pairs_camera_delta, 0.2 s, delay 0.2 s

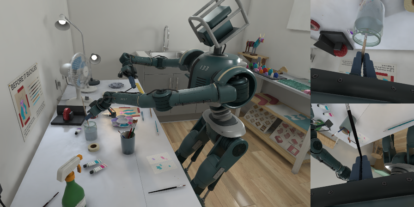R -131 -106 1210, 30 88 -38, 47 21 86, 3. L -377 78 1120, -72 52 47, -28 40 -87, 7. Base. Camera 685, 3 -91 -42

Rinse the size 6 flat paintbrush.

R: position x=+0 y=+0 z=+0 grip=-3 | L: position x=+8 y=+5 z=-7 rotation rx=+0.0 ry=-0.1 rz=+0.1 grip=-7
